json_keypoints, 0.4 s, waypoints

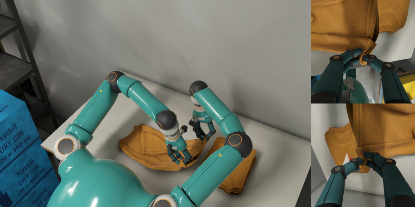R 517 -121 164, -9 -24 -97, -1 97 -24, 0, tips 0 -7 145, 12 9 147, -12 12 145. L 355 -114 166, 10 -24 -97, 0 -97 24, 1, tips 0 7 145, 12 -10 147, -12 -13 146. Camera -362 -589 1327, 55 46 -70, 60 -80 -5
{"right": {"points": [527.1, -92.2, 280.2, 516.8, -131.1, 166.7, 516.6, -111.7, 161.8], "thumb": [0.0, -6.5, 145.2], "index": [11.5, 9.3, 147.0], "middle": [-11.5, 12.0, 145.0]}, "left": {"points": [343.5, -85.2, 282.3, 355.0, -124.6, 169.1, 355.0, -103.9, 163.8], "thumb": [0.0, 7.1, 145.3], "index": [11.5, -10.1, 146.8], "middle": [-11.5, -12.8, 145.5]}}

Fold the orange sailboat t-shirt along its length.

{"right": {"points": [527.6, -113.8, 292.1, 517.4, -153.3, 178.8, 517.2, -134.0, 173.8], "thumb": [0.0, 22.4, 126.0], "index": [11.5, -16.0, 133.6], "middle": [-11.5, -8.0, 135.6]}, "left": {"points": [343.5, -106.2, 293.5, 355.2, -147.2, 180.9, 355.1, -127.9, 175.6], "thumb": [0.0, -22.1, 126.4], "index": [11.5, 15.0, 133.5], "middle": [-11.5, 8.4, 135.2]}}
